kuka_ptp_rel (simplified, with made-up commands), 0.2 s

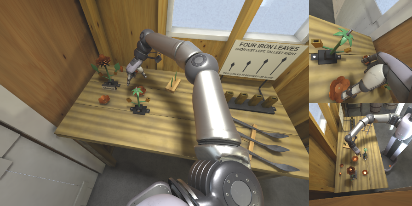R joints 107 36 56 50 -31 -80 -86, 580 -209 995, -3 -8 -100, 1 100 -8, 59, tips 13 -9 104, 12 88 104, 5 36 62, -8 34 55. Torso joints 780. Base. Head -31 53. Camera 116 -40 1445, 52 -31 -80, -51 -86 0

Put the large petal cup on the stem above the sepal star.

PTP_REL {A1 -0.67, A2 -0.56, A3 -0.03, A4 -1.43, A5 0.27, A6 -0.65, A7 -1.02}
GRIP(58.5)
